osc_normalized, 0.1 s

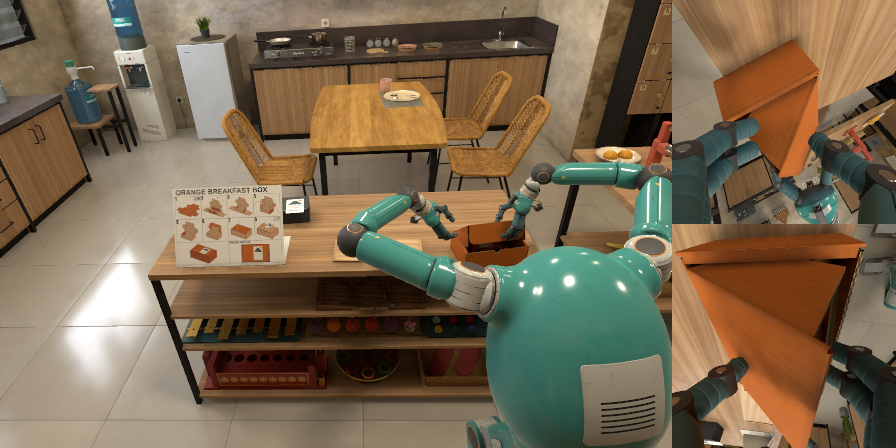R 525 -80 931, 10 40 -91, -99 1 -10, 66, tips 0 -41 145, 12 45 147, -12 41 147. L 533 106 955, 13 -73 -67, 85 -26 46, 45, tips 0 31 145, 12 -30 147, -12 -30 146. Base. Camera -697 617 1813, 84 -7 -54, -12 -99 -6

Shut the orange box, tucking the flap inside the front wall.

[0.000, 0.000, 0.000, 0.000, 0.000, 0.000, 0.21, 0.000, 0.010, 0.003, 0.000, 0.000, 0.000, 0.000, 0.000, 0.000, 0.000, 0.000, 0.000, 0.000, 0.000, 0.000, 0.29, 0.000, 0.000, 0.000, 0.000, 0.000, 0.000, 0.000, 0.000, 0.000, 0.000, 0.000, 0.000]
